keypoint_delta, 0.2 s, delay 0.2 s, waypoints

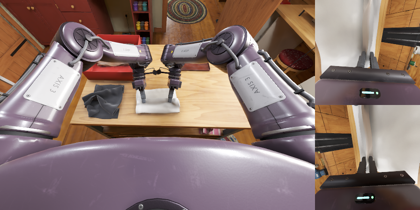R 71 563 327, -15 71 -69, 0 70 71, 9. L -77 562 323, 15 71 -69, 0 -70 -71, 13. Base. Head 0 63. Camera 603, 0 89 46, 100 0 0

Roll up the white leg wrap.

R500499499503503502502497496 L500499500500504504500497497 B500500500
